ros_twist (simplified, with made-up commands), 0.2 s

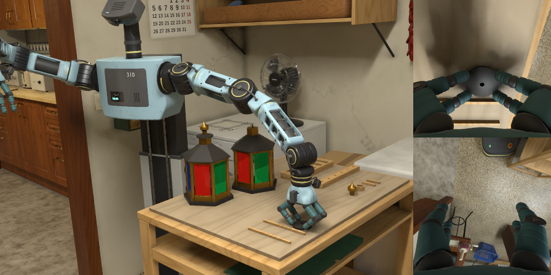R 524 -217 374, 0 0 -100, 0 100 0, 112, tips 19 -66 131, 19 66 131, -19 66 131, -19 -66 131. L 273 736 10, 0 0 -100, 28 96 0, 35, tips 19 25 110, 19 -26 111, -19 -25 111, -19 25 111. Base. Camera 1534 1162 616, -84 -49 -24, -49 87 -6

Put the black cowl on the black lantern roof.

right_twist: {linear: {x: 0.000, y: 0.000, z: 0.000}, angular: {x: 0.00, y: 0.00, z: 0.00}}
right_gripper: {position: 0.112}
right_thumb: {thumb_x: 0.000, thumb_y: 0.000, thumb_z: 0.000}
right_index: {index_x: 0.000, index_y: 0.000, index_z: 0.000}
right_middle: {middle_x: 0.000, middle_y: 0.000, middle_z: 0.000}
right_ring: {ring_x: 0.000, ring_y: 0.000, ring_z: 0.000}
left_twist: {linear: {x: -0.001, y: -0.001, z: 0.042}, angular: {x: 0.00, y: 0.00, z: 0.00}}
left_gripper: {position: 0.020}
left_thumb: {thumb_x: 0.000, thumb_y: 0.000, thumb_z: 0.000}
left_index: {index_x: 0.000, index_y: 0.000, index_z: 0.000}
left_middle: {middle_x: 0.000, middle_y: 0.000, middle_z: 0.000}
left_ring: {ring_x: 0.000, ring_y: 0.000, ring_z: 0.000}
cmd_vel: {linear: {x: 0.000, y: 0.000}, angular: {z: 0.00}}
